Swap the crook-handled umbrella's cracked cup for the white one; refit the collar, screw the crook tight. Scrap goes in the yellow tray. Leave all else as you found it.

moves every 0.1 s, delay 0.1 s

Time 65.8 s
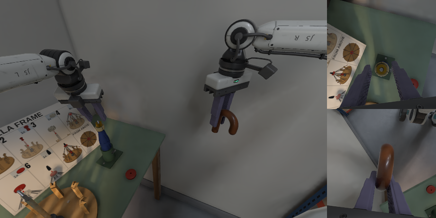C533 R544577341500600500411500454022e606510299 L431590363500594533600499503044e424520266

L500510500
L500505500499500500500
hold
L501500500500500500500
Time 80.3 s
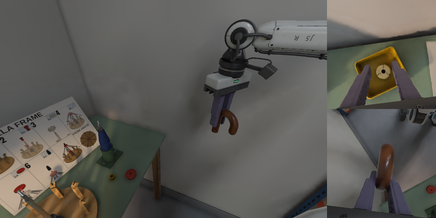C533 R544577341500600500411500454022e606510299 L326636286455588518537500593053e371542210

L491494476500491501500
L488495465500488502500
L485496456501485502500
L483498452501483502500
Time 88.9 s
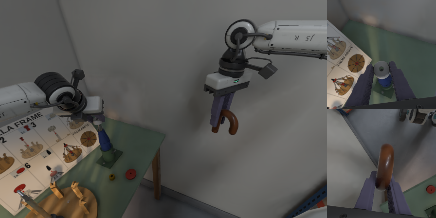C533 R544577341500600500411500454022e606510299 L431590363492580559599500513035e401532257

L500500499500501500500
L500501499500502500500
L500502499500503500500
L500504500
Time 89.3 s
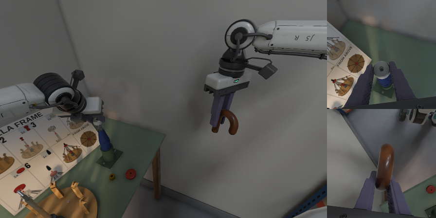C533 R544577341500600500411500454022e606510299 L431590363493580559599500511035e401532257

L500505500500501500500
L500505500
L499505500
L499505500
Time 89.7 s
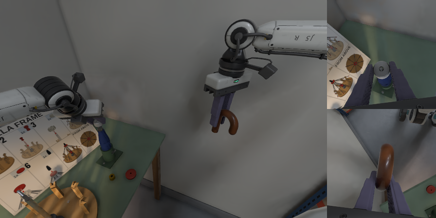C533 R544577341500600500411500454022e606510299 L431592363494580560600500510035e400533256

L500505500
L500506500
L500506500
L500505500
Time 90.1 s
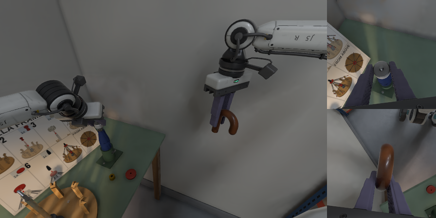C533 R544577341500600500411500454022e606510299 L431594363494580559600500510035e400534256

L500505500
L500505500
L500505500
L500505500
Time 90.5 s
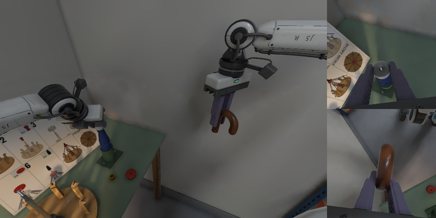C533 R544577341500600500411500454022e606510299 L431597363494580560600500510035e400535257

L500505500
L500504500
hold
hold
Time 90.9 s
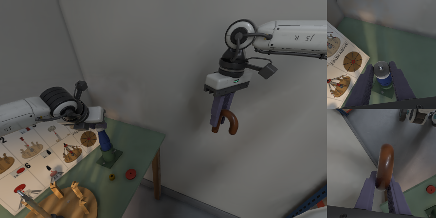C533 R544577341500600500411500454022e606510299 L431598363494580560600500510035e400536257

L500501499499500500516
hold
hold
hold
hold
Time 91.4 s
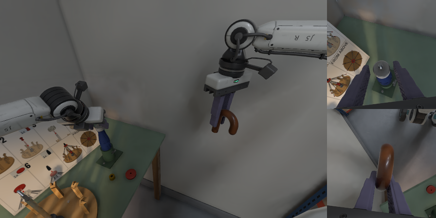C533 R544577341500600500411500454022e606510299 L431599363494580559600500510051e400536257

hold
L500496501
L500491501
L500482500
L500473500
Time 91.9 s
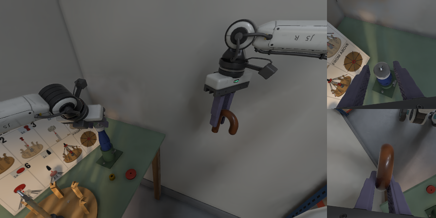C533 R544577341500600500411500454022e606510299 L431597363494581559600500510051e401535257

L500473499500500500493
L500482497
L502492492499498499500
L503500485498495499500e497491496
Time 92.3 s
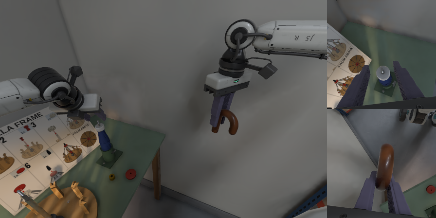C533 R544577341500600500411500454022e606510299 L431586362494581559599500510044e400531256

L505511478496492500500
L506527474495489499500
L506539475494487498500
L506547478493486498500
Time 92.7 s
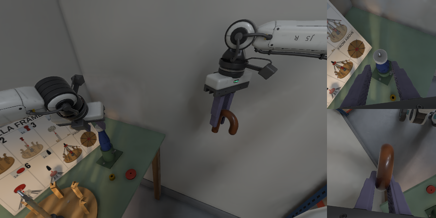C533 R544577341500600500411500454022e606510299 L433594352487584553597500524044e399529255

L507549480493485498500
L508551481493485498500
L509550483493485497500
L509550484494485496500
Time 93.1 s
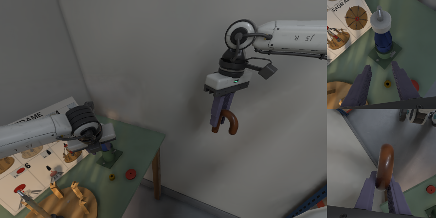C533 R544577341500600500411500454022e606510299 L437616343480590540589500545044e403538259

L509548486495486496500
L508545487495487497500
L507535490496490497500
L505523493497494498500
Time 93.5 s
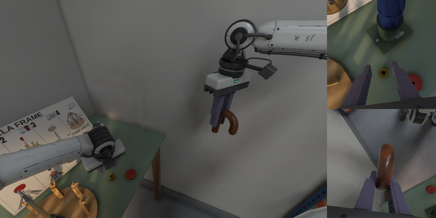C533 R544577341500600500411500454022e606510299 L440635338478593529579500562044e410550263

L503512496499497499500
hold
L500501500500500500500
hold
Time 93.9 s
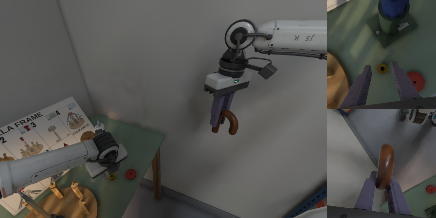C533 R544577341500600500411500454022e606510299 L441641336478594525575500566044e412554263

L500500500
L500501500
L501505500500499500500
L501510501499498499500e505501502
L501513501e506504502
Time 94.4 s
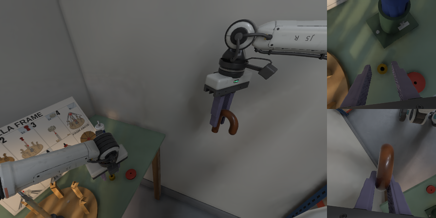C533 R544577341500600500411500454022e606510299 L442643336478594525574500567044e413554263

L500512501500499500500
L500510500
L500506500
hold
